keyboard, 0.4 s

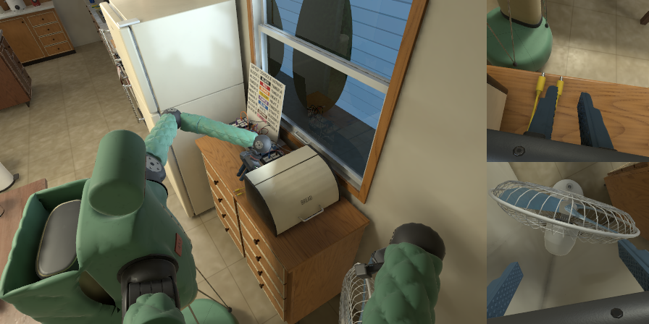R 272 713 281, 0 100 0, -29 0 96, 110. L -112 1054 1022, -57 78 -25, -41 -1 91, 24. Base. Camera 1142, -6 68 73, 100 9 0

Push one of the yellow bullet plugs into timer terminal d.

L> a6 f31 s9 k2 e1 j4
